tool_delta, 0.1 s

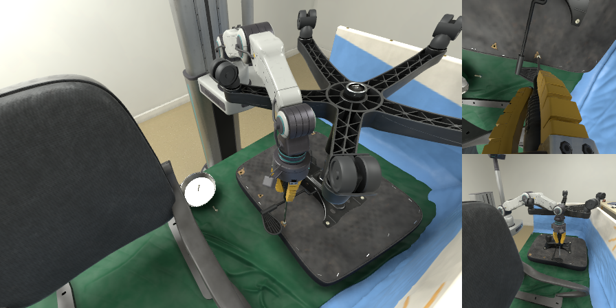R 111 556 349, 2 100 -7, 87 -5 -49, 16. Camera 1549, -6 74 67, 100 9 0

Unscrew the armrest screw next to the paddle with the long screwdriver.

R500500504500500447488
